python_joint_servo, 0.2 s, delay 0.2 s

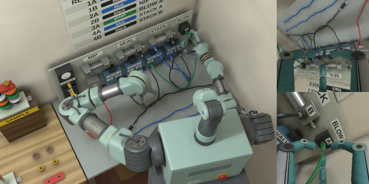R joints 27 7 -4 67 88 -17 -10, 744 -198 214, 96 27 0, 23 -83 50, 42, tips 0 -29 133, 25 15 132, -25 14 132. L joints 65 39 -66 136 96 -117 56, 442 109 289, 40 -22 -89, -29 89 -35, 41, tips 0 28 132, 25 -14 132, -25 -14 132. Torso joints 510. Base. Camera -428 312 1761, 50 -10 -86, -21 -98 -1
right.servo_j([0.478, 0.128, -0.072, 1.172, 1.537, -0.304, -0.181])
right.gripper.move(0.042)
right.move_thumb(0.000, -0.029, 0.133)
right.move_index(0.025, 0.015, 0.132)
right.move_middle(-0.025, 0.014, 0.132)
left.servo_j([1.128, 0.681, -1.153, 2.368, 1.674, -2.036, 0.986])
left.gripper.move(0.041)
left.move_thumb(0.000, 0.028, 0.132)
left.move_index(0.025, -0.014, 0.132)
left.move_middle(-0.025, -0.014, 0.132)
torso.move(0.510)
base.move(0.000, 0.000, 0.000)

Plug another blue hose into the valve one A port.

right.servo_j([0.448, 0.139, -0.075, 1.224, 1.470, -0.303, -0.100])
right.move_middle(-0.026, 0.015, 0.132)
left.servo_j([1.128, 0.680, -1.154, 2.368, 1.674, -2.036, 0.987])
left.move_index(0.025, -0.015, 0.132)
left.move_middle(-0.025, -0.015, 0.132)
